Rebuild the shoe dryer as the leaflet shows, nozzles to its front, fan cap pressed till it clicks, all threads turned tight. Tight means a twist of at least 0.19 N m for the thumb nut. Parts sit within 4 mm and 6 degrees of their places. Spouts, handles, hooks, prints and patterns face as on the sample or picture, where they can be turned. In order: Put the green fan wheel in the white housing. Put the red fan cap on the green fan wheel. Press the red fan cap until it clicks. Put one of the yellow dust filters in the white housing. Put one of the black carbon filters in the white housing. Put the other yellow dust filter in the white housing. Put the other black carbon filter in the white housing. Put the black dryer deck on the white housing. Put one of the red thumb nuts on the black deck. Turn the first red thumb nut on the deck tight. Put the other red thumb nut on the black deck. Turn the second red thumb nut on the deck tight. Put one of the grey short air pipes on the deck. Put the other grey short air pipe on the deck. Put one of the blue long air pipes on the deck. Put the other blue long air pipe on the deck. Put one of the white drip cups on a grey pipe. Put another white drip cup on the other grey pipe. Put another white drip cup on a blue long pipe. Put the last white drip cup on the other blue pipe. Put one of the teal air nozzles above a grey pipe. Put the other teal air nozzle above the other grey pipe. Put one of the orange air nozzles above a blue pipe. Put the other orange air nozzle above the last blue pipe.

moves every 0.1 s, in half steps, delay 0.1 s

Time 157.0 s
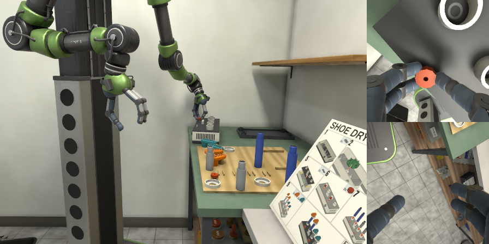C511 R460533435535593488588463469060t500461645i512538646m488538646e375470464 L526569644500600501548501412016t500516644i512484647m488483646e485483585

L498496496497644500500
L498498496499644501500
L498498496499644501500
L498498496500644503500
L496496496500644503500
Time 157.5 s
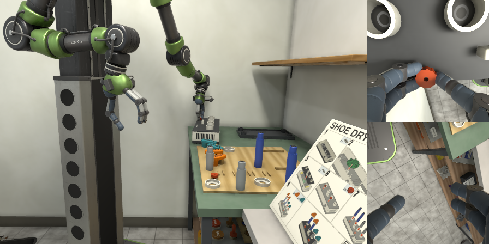C511 R461533435535593488588463469060t500461645i512538646m488538646e375470464 L526569644501600500451501413016t500517644i512484646m488483646e494478592

L496496496500644503500
L494496497500644503500
L496496499500644503500
L496496499502644504500
L497496500503644503500
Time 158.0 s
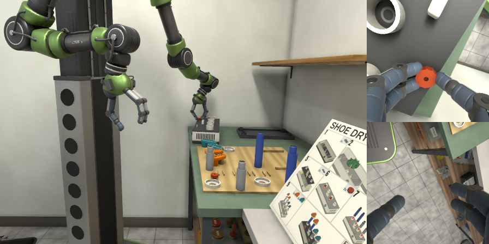C511 R461533435535593488588463469060t500461645i512538646m488538646e375470464 L525569645501600499400501496016t500517644i512484646m488483646e494483581

L497496500503646503500
L496496502501646501500
L497496503504646501500
L497494503503644500500
L497494503503642500500
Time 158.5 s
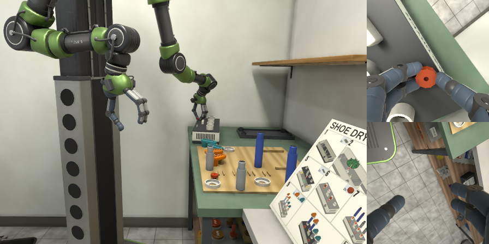C511 R461533435535593488588463469060t500461645i512538646m488538646e375470464 L526569645500600499445501583016t500517645i512484646m488484646e483489566

L497494503503636500500
L497496503504628498500
L499498501504612498500
L500500497506590497500
L501500496504562498500
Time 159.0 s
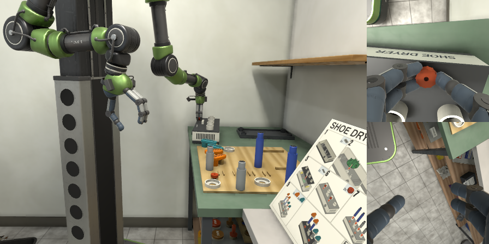C511 R461533435535593488588463469060t500461645i512538646m488538646e375470463 L526569645499600499528501596016t500517645i512485646m488484646e476491559

L501500496504536498500
hold
hold
hold
hold
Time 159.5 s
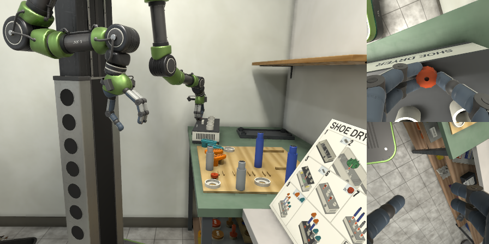C511 R461533435535593488588463469060t500461645i512538646m488538646e375470463 L526570645500600500542500591016t500517645i512485646m488484646e475491558

L499498501500494500500t500493498i500506498m500505498
L500498503500484500500t500499500i500501500m500501500
L499496504500454500500t500501500i500499500m500499500
L499496504500424500500t500503500i500497500m500498500
L499494504500394500500t500504500i500496500m500497500
L500494503501376499500t500506500i500493500m500495500
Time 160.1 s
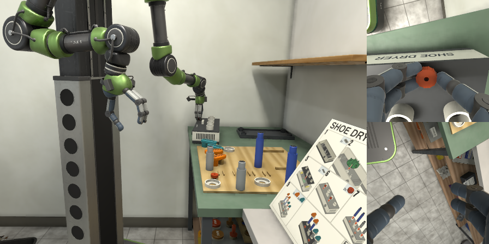C511 R461533435535593488588463469060t500461645i512538646m488538646e375470463 L526569645500600499516501599020t500520645i512483647m488481646e477491560

L500494503503364500500i500492500m500495500
L497496500501360501500i500495500
L497496500501360501500
L496498499501360501500m500499500
L496498496500360503500
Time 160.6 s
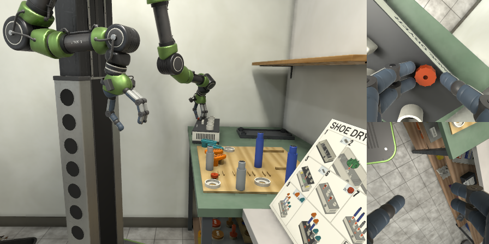C511 R461533435535593488588463469060t500461645i512538646m488538646e375470464 L526569646501600500429501570032t500525645i512475647m488476646e487488570

L497498494499360501500t500501500
L497496494499360501500m500499500
L497498494499360501500
L498498493499360501500
L498498493497362500500
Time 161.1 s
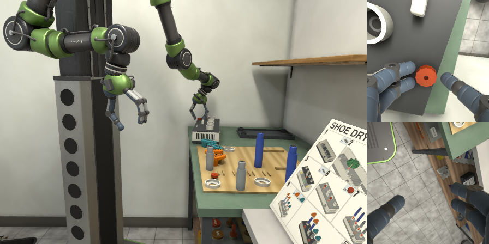C511 R461533435535593488588463469060t500461645i512538646m488538646e375470464 L525569645500600501403500478033t500526645i512475647m488476646e495480585

L500498494499362499500
L500496494499362499500
L500496494500360500500
L501496496500360500500
L501498496499360499500
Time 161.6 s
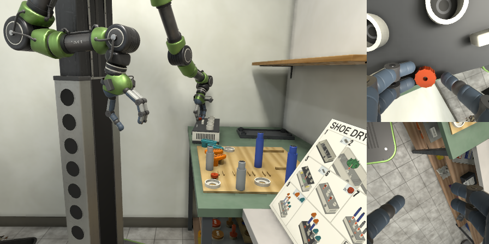C511 R461533435535593488588463469060t500461645i512538646m488538646e375470464 L526569644500600501465500406033t500526645i512475647m488475646e492478591

L504498496499360499500
L503498497499362499500
L503496497499362499500
L501496499499360499500
L503498500500360497500
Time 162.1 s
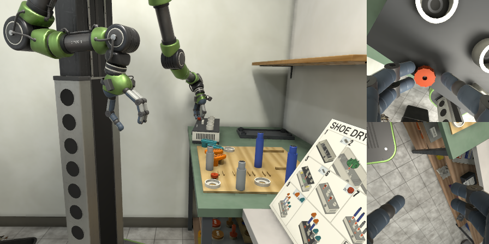C511 R461533435535593488588463469060t500461645i512538646m488538646e375470464 L526569644499600500551500414033t500526645i512475647m488475646e485483585

L503498500501360499500
L504498501501362499500
L503496500501362499500
L501496501501362499500
L501498501501368499500
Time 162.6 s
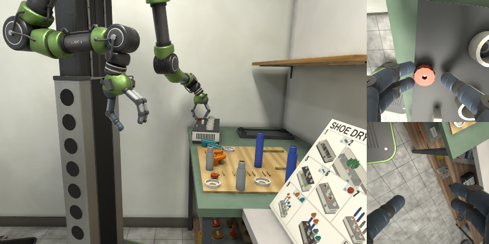C511 R461533435535593488588463469060t500461645i512538646m488538646e375470463 L527569645500600499600500507033t500526645i512475647m488475646e477490566

L501500501501376499500
L500502500503394500500
L496504499503418500500
L494504500504446498500
L496504499501472499500
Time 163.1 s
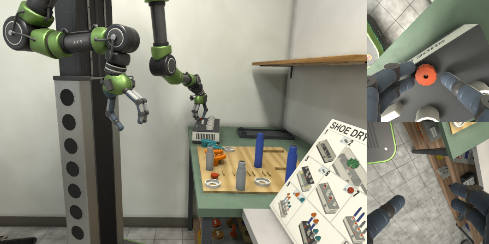C511 R461533435535593488588463469060t500461645i512538646m488538646e375470463 L527569645500600500566500575033t500526645i512475647m488475646e475491559

hold
L499500499
hold
hold
L501498501500506500500t500496500i500505500m500504500
L503496503500516500500
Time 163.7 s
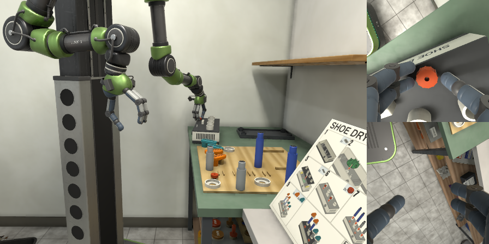C511 R461533435535593488588463469060t500461645i512538646m488538646e375470463 L526570645500600500560500580033t500526645i512475647m488475646e475491558

L503494503500546500500t500496500i500505500m500504500
L503494500500576500500t500496500i500505500m500504500
L503496500500608500500t500496500i500505500m500504500
L504496498500626500500t500496501i500501500m500504501
L504498498500636497500t500496500m500504500
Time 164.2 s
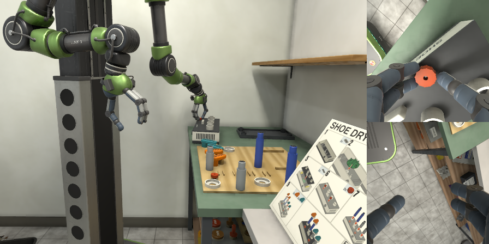C511 R461533435535593488588463469060t500461645i512538646m488538646e375470463 L526569645499600500584501554022t500520645i512481647m488481646e475491561

L504498498500638497500t500496500m500499500
L501498499500640497500t500498499i500504499m500502499
L499498499499640499500t500494498i500509498m500507498
L499498499499640499500t500491496i500512496m500512496
L498498496500640500500t500489496i500512496m500513496
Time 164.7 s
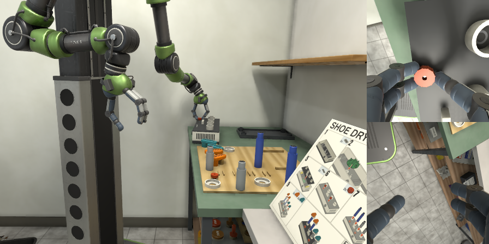C511 R460533435535593488588463469060t500461645i512538646m488538646e375470464 L527569644500600500587500452017t500516645i512482647m488482647e481486579

L498498496500640500500t500489495i500510496
L498498496499642501500
L498498496499642501500
L497498497499642501500
L497498497500640503500
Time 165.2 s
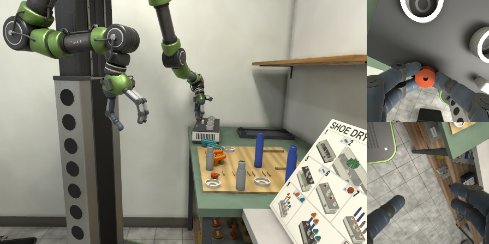C511 R461533435535593488588463469060t500461645i512538646m488538646e375470464 L526569644501600500507500400016t500516644i512483646m488483646e490479591

L497498497500640503500
L496498499500640503500
L496498499500642503500
L496498499500642503500
L496498499503642503500
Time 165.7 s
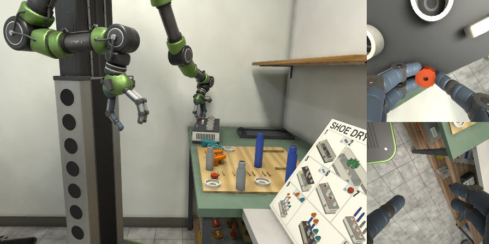C511 R461533435535593488588463469060t500461645i512538646m488538646e375470464 L525569644501600499427500432016t500516644i512483646m488484646e495478590

L494498500503640503500
L496496502503640503500
L497496500503642503500
L499496501503642503500
L499496501504642501500
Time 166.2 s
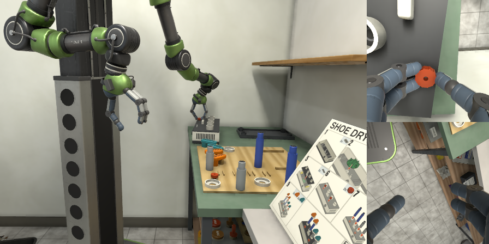C511 R461533435535593488588463469060t500461645i512538646m488538646e375470464 L525569645501600499406501534016t500516644i512484646m488484646e490486574

L499496501504642501500
L499496504504642501500
L499496504503640500500
L499496504504634498500
L497498503504626498500
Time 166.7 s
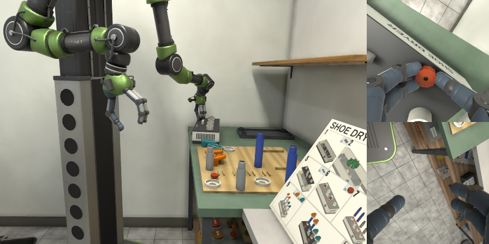C511 R461533435535593488588463469060t500461645i512538646m488538646e375470463 L526570646500600498477502597016t500516644i512483646m488484646e479490562

L500498500506608497500
L500500497504584498500
L501500496504554498500
hold
L498500496503512500500
